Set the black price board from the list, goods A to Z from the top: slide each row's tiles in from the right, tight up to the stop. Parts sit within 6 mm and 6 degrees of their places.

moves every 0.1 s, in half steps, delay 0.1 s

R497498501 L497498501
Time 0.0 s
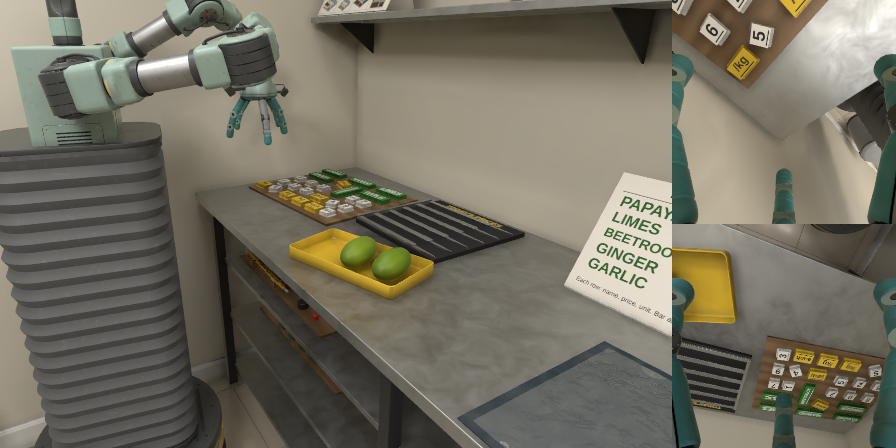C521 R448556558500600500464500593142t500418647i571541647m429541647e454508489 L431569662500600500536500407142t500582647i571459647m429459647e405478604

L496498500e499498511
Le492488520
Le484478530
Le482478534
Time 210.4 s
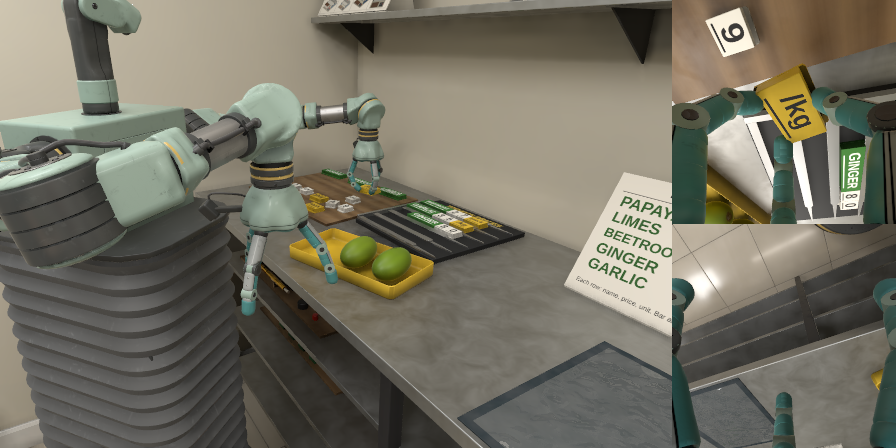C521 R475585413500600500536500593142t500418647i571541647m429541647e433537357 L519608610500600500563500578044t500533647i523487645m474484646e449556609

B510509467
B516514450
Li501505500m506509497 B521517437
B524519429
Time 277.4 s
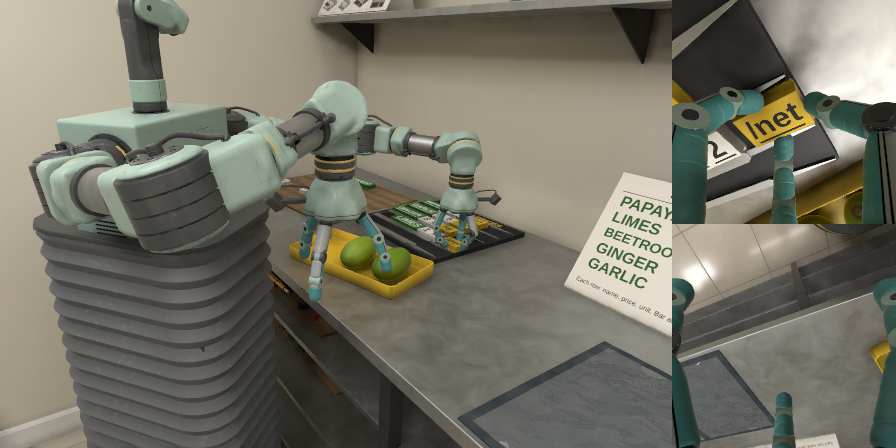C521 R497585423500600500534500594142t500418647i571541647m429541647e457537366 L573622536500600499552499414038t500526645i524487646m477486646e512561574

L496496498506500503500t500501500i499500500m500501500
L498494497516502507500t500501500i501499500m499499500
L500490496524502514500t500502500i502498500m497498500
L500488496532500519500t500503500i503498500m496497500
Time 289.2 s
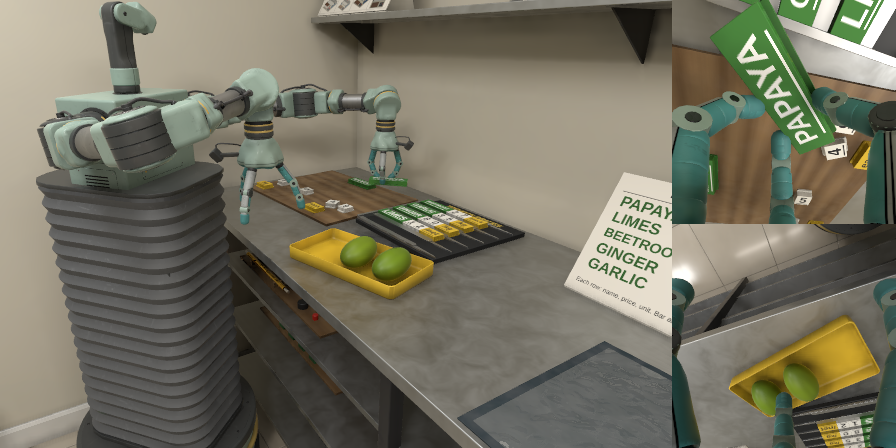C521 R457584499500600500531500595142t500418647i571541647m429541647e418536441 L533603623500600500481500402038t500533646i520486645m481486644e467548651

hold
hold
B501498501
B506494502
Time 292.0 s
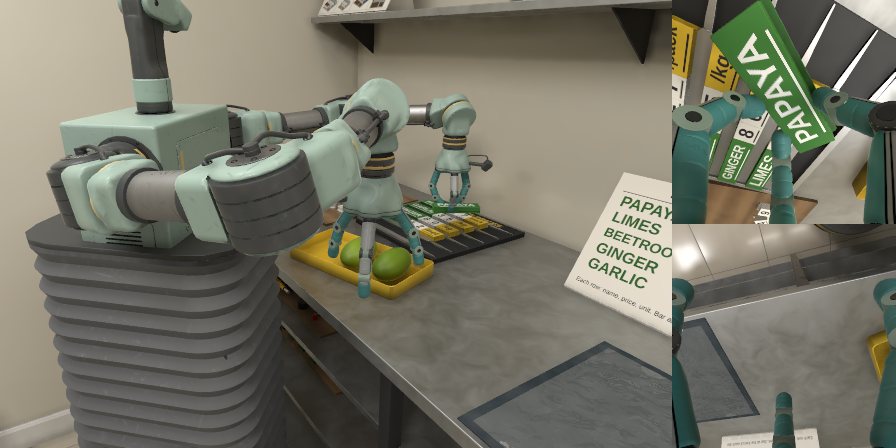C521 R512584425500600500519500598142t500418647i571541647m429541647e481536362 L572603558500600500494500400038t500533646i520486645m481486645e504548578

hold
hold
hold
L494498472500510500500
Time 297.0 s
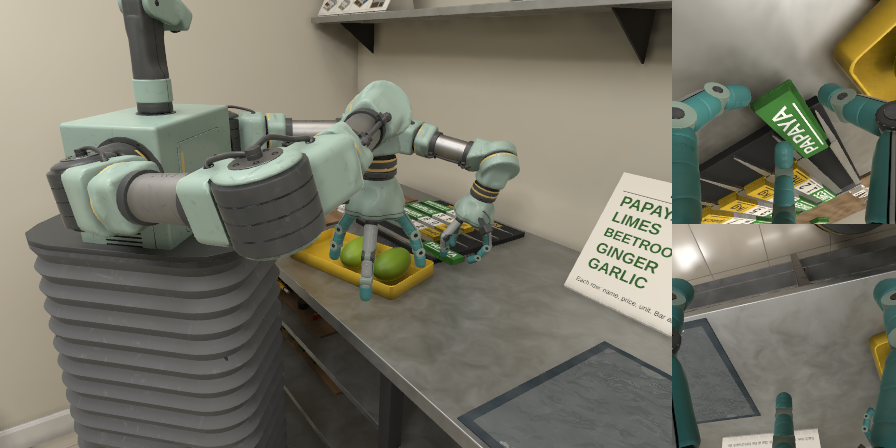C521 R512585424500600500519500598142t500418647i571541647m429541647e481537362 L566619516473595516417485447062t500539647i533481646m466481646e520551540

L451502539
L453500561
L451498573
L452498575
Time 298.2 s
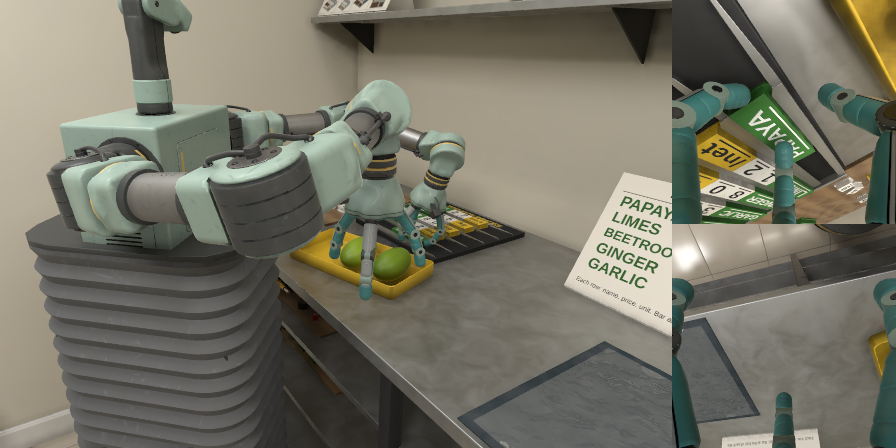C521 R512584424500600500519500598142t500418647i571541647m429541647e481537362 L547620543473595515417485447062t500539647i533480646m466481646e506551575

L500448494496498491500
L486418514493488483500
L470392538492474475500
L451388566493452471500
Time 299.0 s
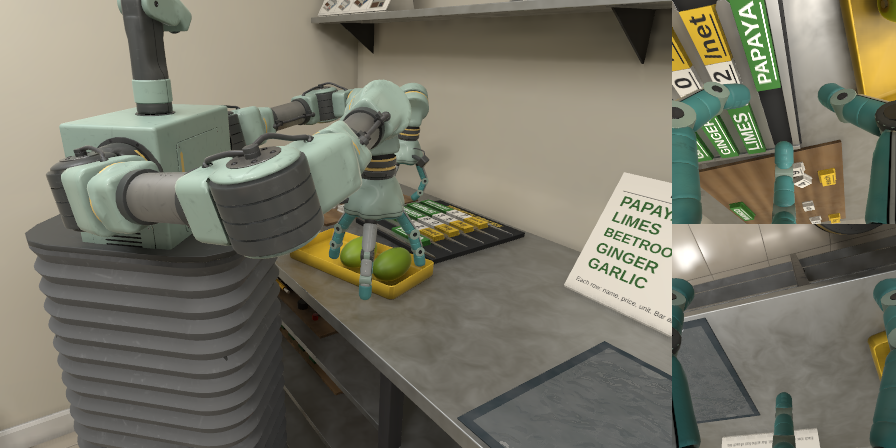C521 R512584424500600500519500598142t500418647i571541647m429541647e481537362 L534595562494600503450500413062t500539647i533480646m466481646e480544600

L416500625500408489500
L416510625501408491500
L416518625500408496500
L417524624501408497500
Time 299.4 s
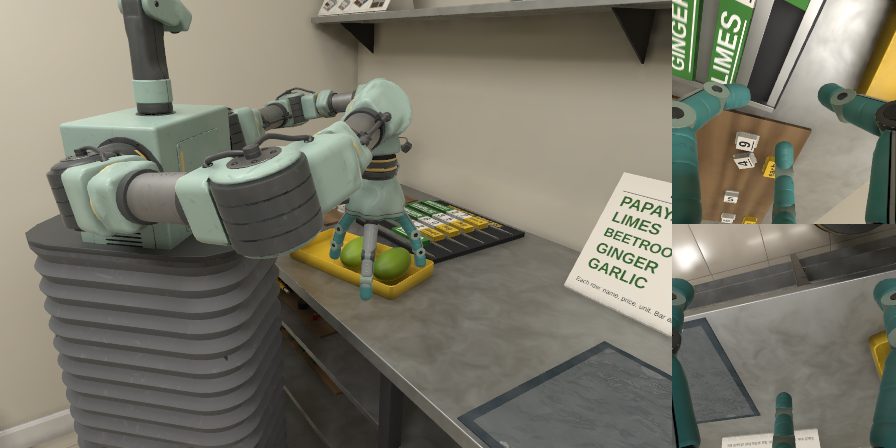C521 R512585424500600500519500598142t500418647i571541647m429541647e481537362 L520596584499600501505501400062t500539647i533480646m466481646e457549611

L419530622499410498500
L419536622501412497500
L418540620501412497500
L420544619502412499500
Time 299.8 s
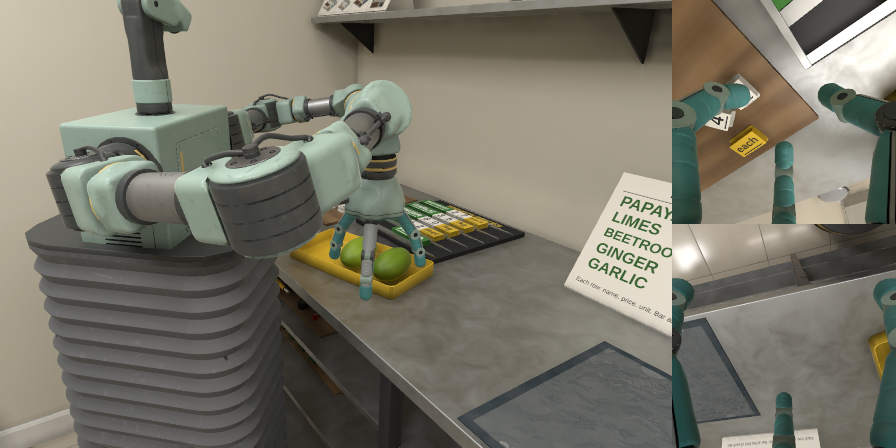C521 R512585424500600500519500598142t500418647i571541647m429541647e481537362 L506603606500600500556500417062t500539647i533480646m466481646e437554615

L422546618500414500500e423528500
L430544607500424500500
L443536585500438500500
L461524554502460499500
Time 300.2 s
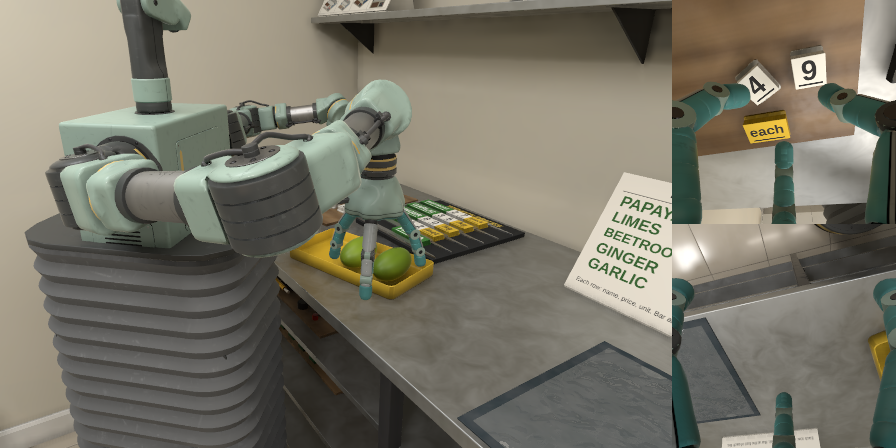C521 R512584424500600500519500598142t500418647i571541647m429541647e481537362 L494611625500600499588500453062t500539647i533480646m466481646e424558615

L480510525502480499500
hold
hold
hold
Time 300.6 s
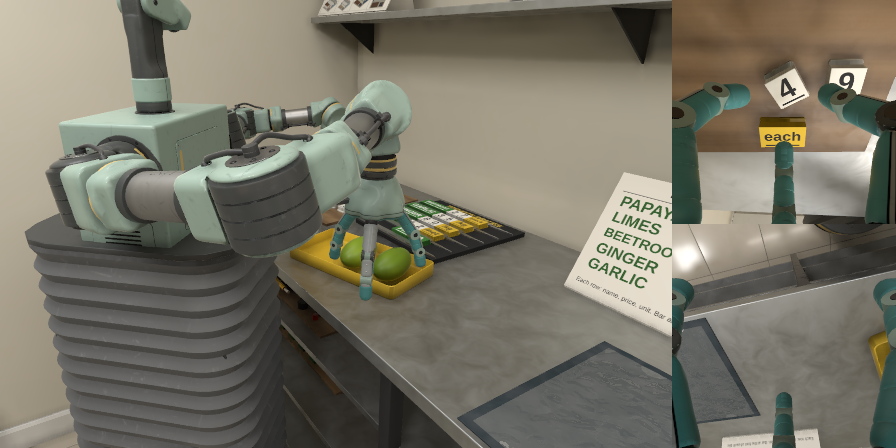C521 R512585424500600500519500598142t500418647i571541647m429541647e481537362 L492613629500600500592500461062t500539647i533480646m466481646e422559614

L499500498t500499500
L499516498t500495500i496502500m504502500
L499538498
L499550498
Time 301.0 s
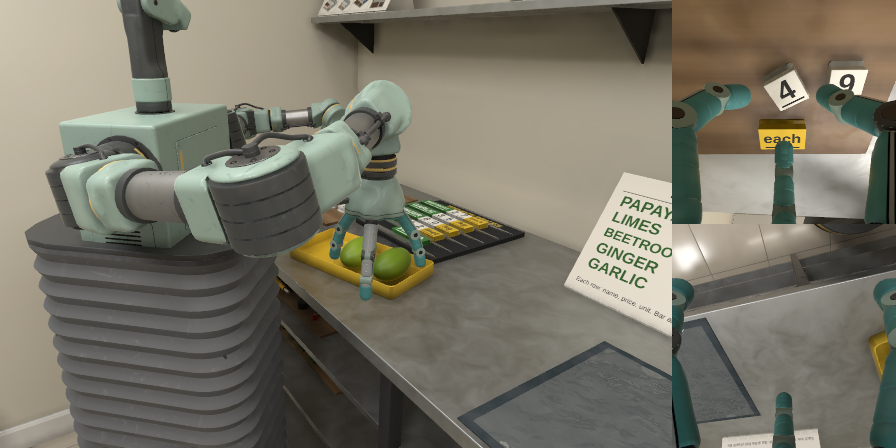C521 R512585424500600500519500598142t500418647i571541647m429541647e481537362 L492614629500600500592500461058t500536647i532481646m468481646e423559614

L499552498t500497499i496502499m504502499e508520499
L499540498t500499500i499501500m501501500
L497528499t500496499i497502499m504502499
L497514499t500501501i501500501m499500501
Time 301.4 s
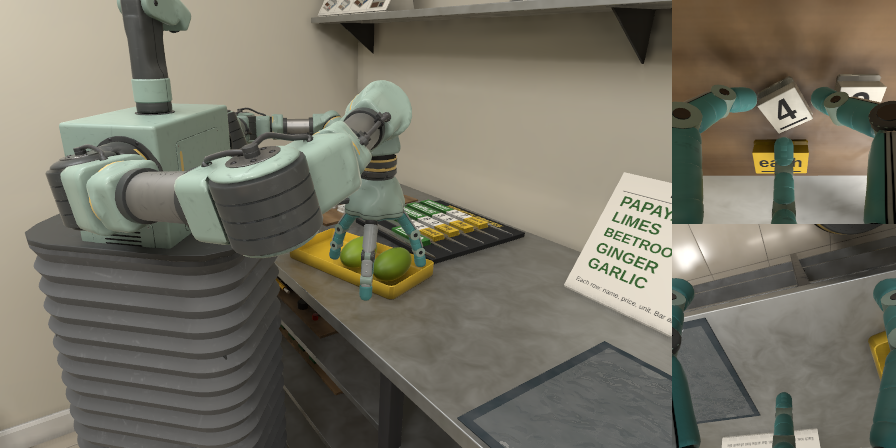C521 R512585424500600500519500598142t500418647i571541647m429541647e481537362 L492624629500600500592500461050t500533646i528483646m471483646e423563614

L497504499
L497498499
Lt500501500
hold
Lt500495500i496502500m504502500
Lt500491500i493504500m507504500
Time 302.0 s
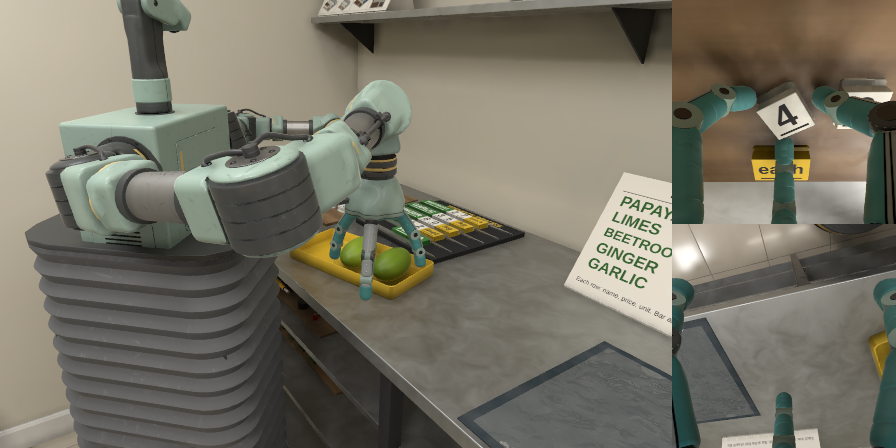C521 R512585424500600500519500598142t500418647i571541647m429541647e481537362 L492625629500600500592500461052t500534647i529483647m471483647e423563614

Lt500496499i495503499m505503499
Lt500497500i498501500m503501500
Lt500498499i498501499m502501499
Lt500494499i494503498m506503498
Lt500491497i489506496m511506496
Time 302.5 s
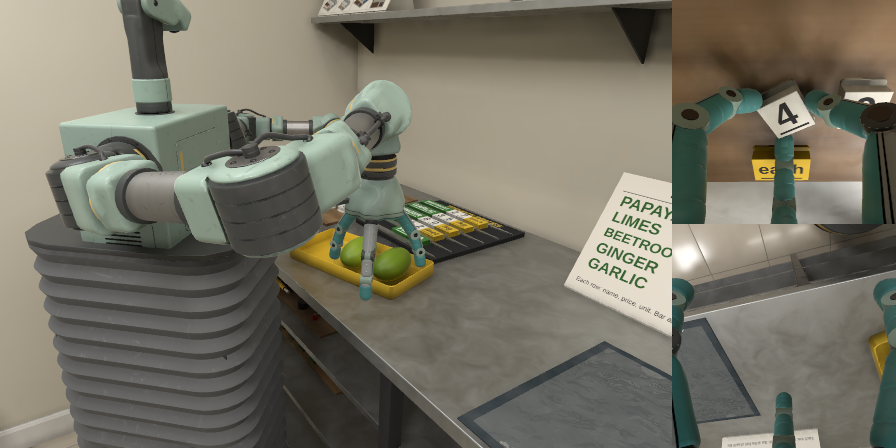C521 R512585424500600500519500598142t500418647i571541647m429541647e481537362 L492625629500600500592500461041t500528647i525486647m475486647e423563614

Lt500491497i488507496m512507496
L497494499m512507495
L497480499i489506496
L500464496500502500500i489505496
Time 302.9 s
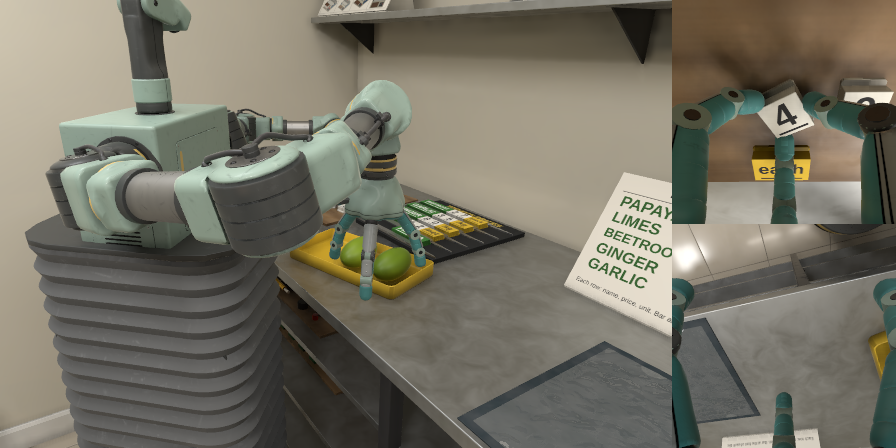C521 R512585424500600500519500598142t500418647i571541647m429541647e481537362 L492625629500600500592500461037t500525646i524487646m476487646e423563614

L508440482500504500500m511505496
L522426462500506500500
L542424432500510500500e540478504
L561434403500516500500e565484502
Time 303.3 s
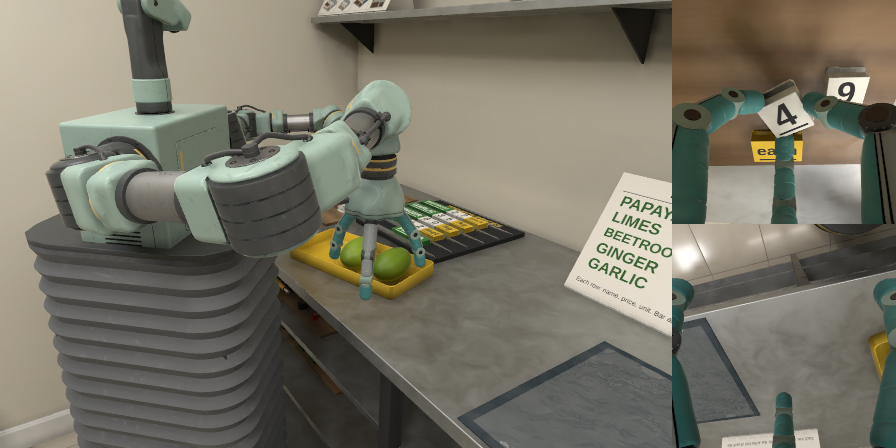C521 R512585424500600500519500598142t500418647i571541647m429541647e481537362 L493617627500600500591500459037t500525646i524487646m476487646e424560615

L575450385500520500500
L581462376500520500500
L580474374498520501500
L580480374498520501500
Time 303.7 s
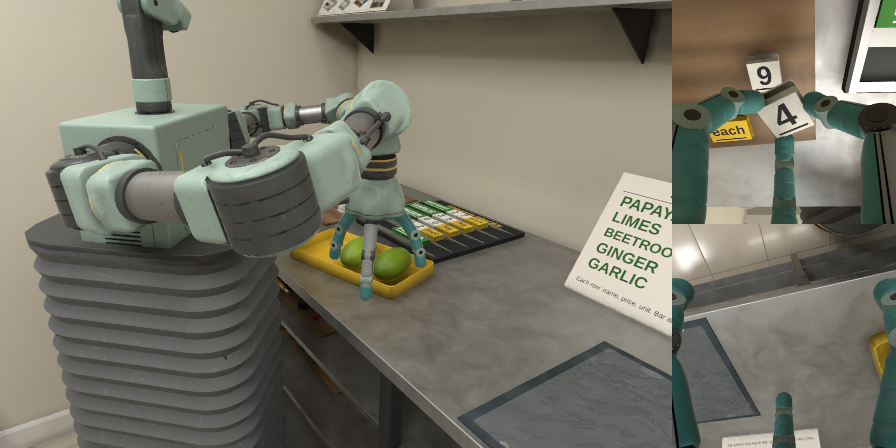C521 R512585424500600500519500598142t500418647i571541647m429541647e481537362 L508607606500600501586500449037t500525646i524487646m476487646e440555614

L580486374500520500500
L582490374499520498500
L582494374499520498500
L582496374497520499500
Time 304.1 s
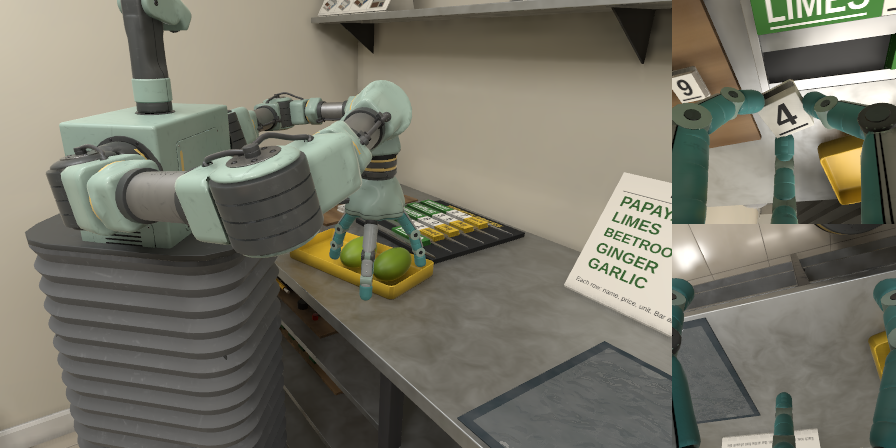C521 R512585424500600500519500598142t500418647i571541647m429541647e481537362 L522605584500600501579501438037t500525646i524487646m476487646e460549610

L582500374500522500500
L584500373499522498500e625472430
L582504374499522498500
L582504374499520498500
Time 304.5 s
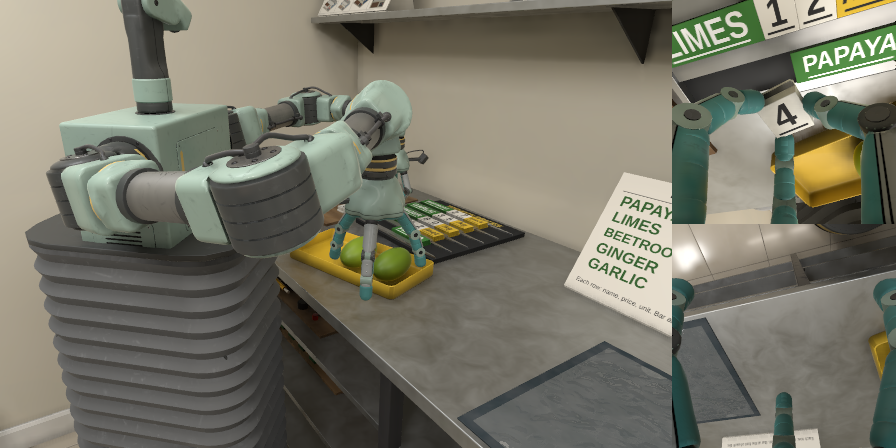C521 R512585424500600500519500598142t500418647i571541647m429541647e481537362 L537606562499600501570501429037t500525646i524487646m476487646e481544599

L580508374499520498500
L582512374499520498500
L583516376499520498500
L580518379499520498500
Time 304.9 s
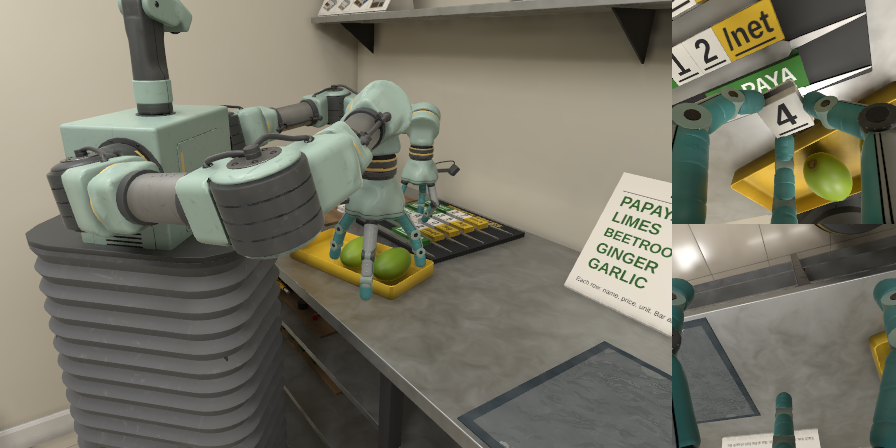C521 R512585424500600500519500598142t500418647i571541647m429541647e481537362 L552608540500600500561501421037t500525646i524487646m476487646e500543582

L566522399499516498500
L548522425500512500500
L527514459i488504496m512504496
L508504482499504498500
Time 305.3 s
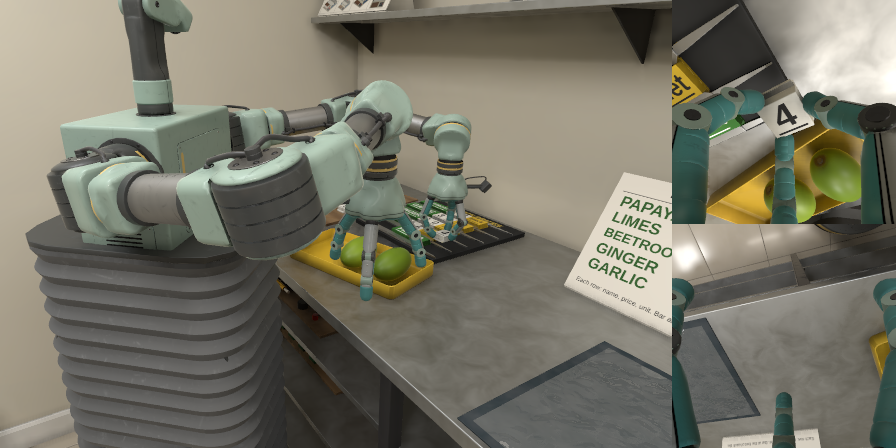C521 R512585424500600500519500598142t500418647i571541647m429541647e481537362 L564612523499600501553501415037t500525646i524487646m476487646e510545567

L499498496
hold
hold
L497516503500496500500
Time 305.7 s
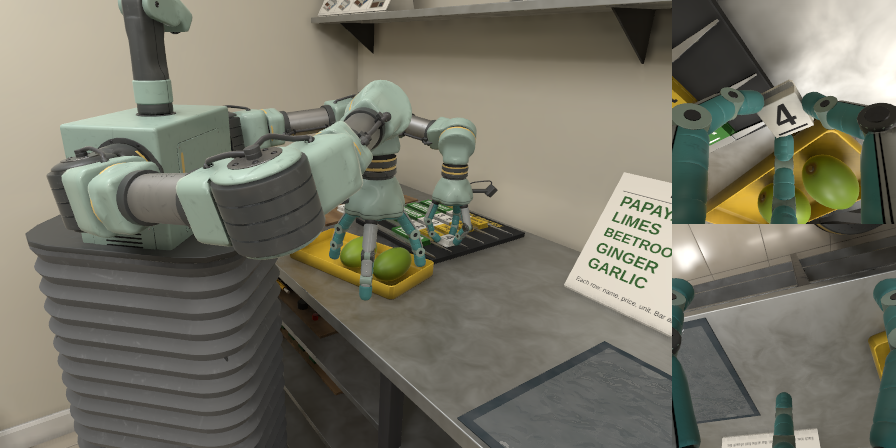C521 R512584424500600500519500598142t500418647i571541647m429541647e481537362 L564612522500600500552500415037t500525646i523486646m476486646e510545567

L497536508500494500500
L495548510500494500500
L494544511
L493530509
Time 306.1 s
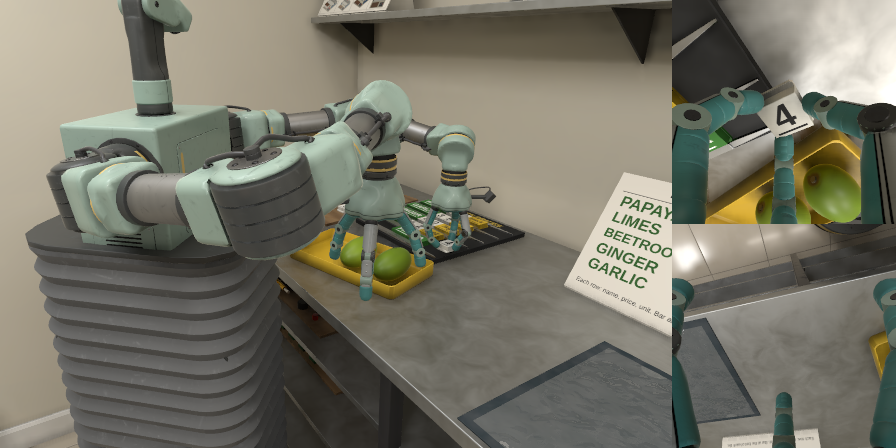C521 R512585424500600500519500598142t500418647i571541647m429541647e481537362 L564619523500600500554500416037t500525646i523486646m476486646e510549568

L489520511
L485508517
L480502525
L478498532
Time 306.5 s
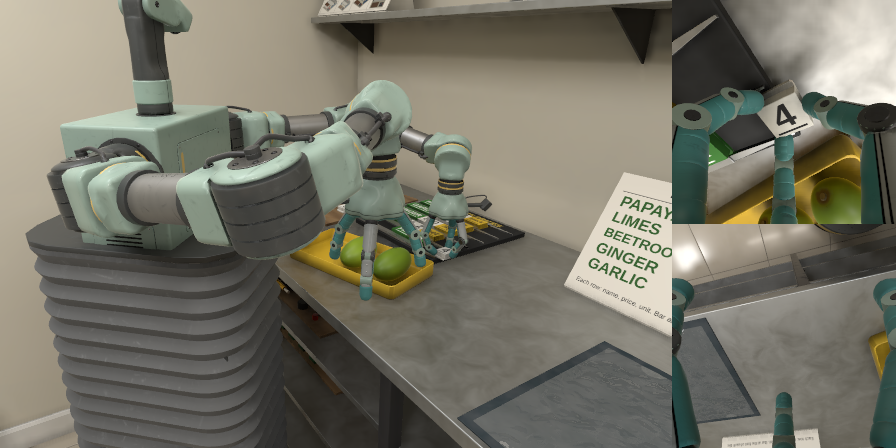C521 R512585424500600500519500598142t500418647i571541647m429541647e481537362 L563622525500600500555500416037t500525646i523486646m476486646e509551570

L479498530
L485498521
hold
hold
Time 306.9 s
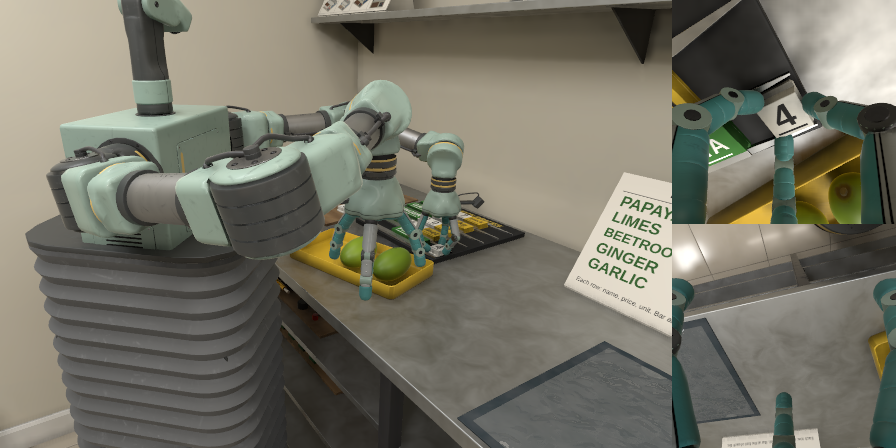C521 R512584424500600500519500598142t500418647i571541647m429541647e481537362 L560622530500600500555500416037t500525646i523486646m476486646e506551575

hold
Lt500495498i491503497m509503497
L497498499503498503500t500498499i497501499m503501499
L499494496512498508500t500501500i501500500m499500500
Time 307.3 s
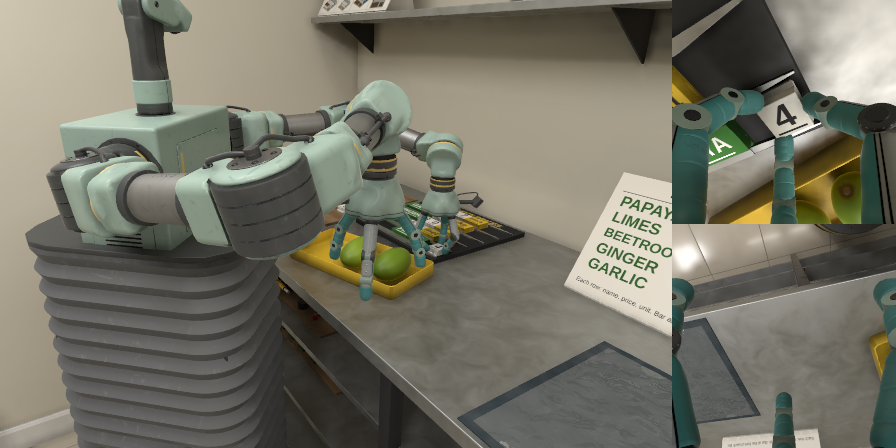C521 R512585424500600500519500598142t500418647i571541647m429541647e481537362 L560622531500600500555500416037t500525646i523486646m476486646e506551575

L500492494523500515500t500502500i502499500m498499500
L500488494531500520500t500503500i502498500m497498500
L497486499535500523500t500504500i503498500m497498500
L483488522531500518500t500507500i505497500m495497500
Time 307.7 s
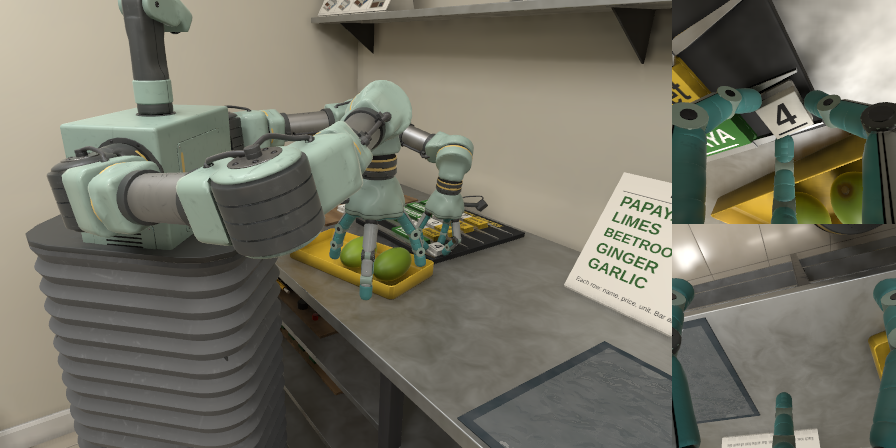C521 R512585424500600500519500598142t500418647i571541647m429541647e481537362 L560621531489598516554519418044t500529646i526485646m473485646e512547564

L468490549522500513500i504498500m497498500
L453492572513500506500
L450494575
L460496558t500501500
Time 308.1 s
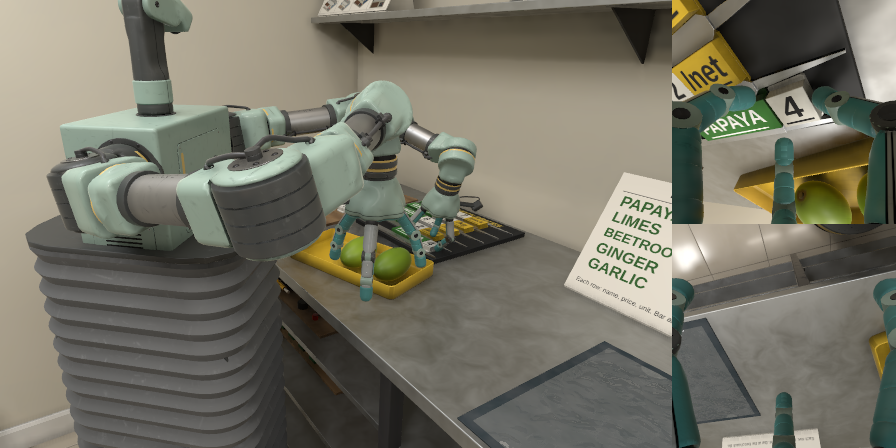C521 R512585424500600500519500598142t500418647i571541647m429541647e481537362 L553620541483595526553531421053t500534646i530483646m470483647e509544568

L475496535
L493492509
L500486494498500501500
L495464498492498495500
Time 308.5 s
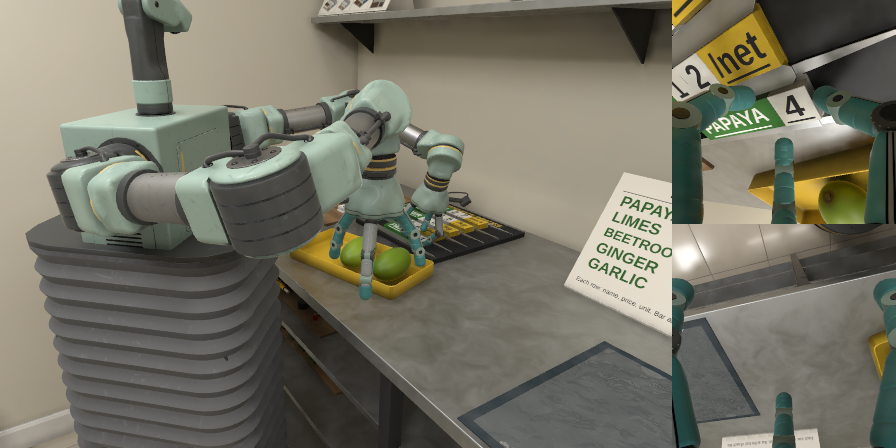C521 R512585424500600500519500598142t500418647i571541647m429541647e481537362 L551620545483595526553531421054t500535646i530483646m470483647e507543572

L481444516485492489500
L455428554479478480500
L431426587479466478500
L413438613481456479500
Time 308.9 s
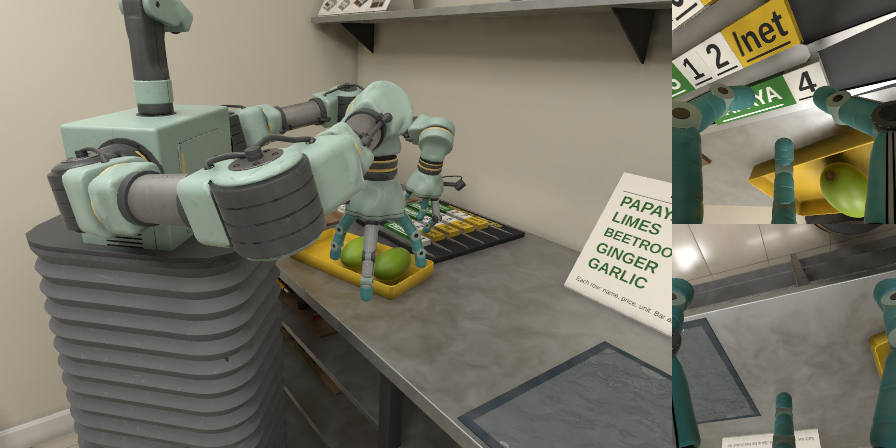C521 R512585424500600500519500598142t500418647i571541647m429541647e481537362 L545609552491599514563517424054t500535646i530483646m470483647e495540587

L406452622487452484500
L405468625491450488500
L407476624495448491500
L407484624496448495500
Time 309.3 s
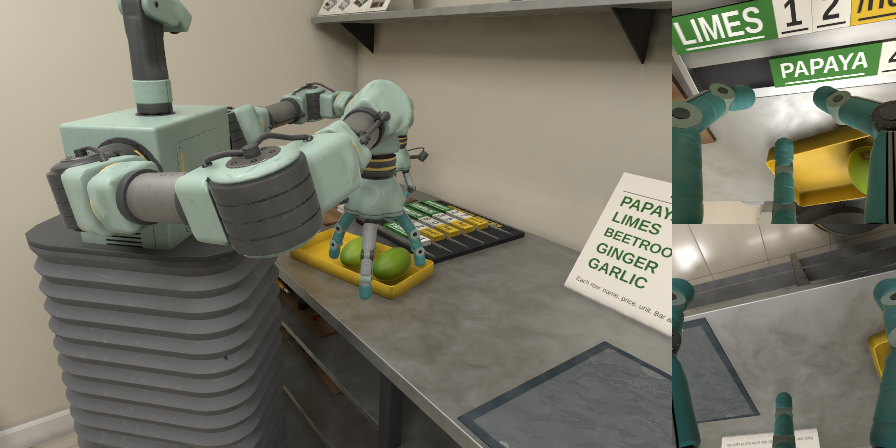C521 R512584424500600500519500598142t500418647i571541647m429541647e481537362 L529603574497600505584505445054t500535646i530483646m470483647e469545606

L406490627497448497500
L404494629497450497500
L404496629497450497500
L406498629499448498500
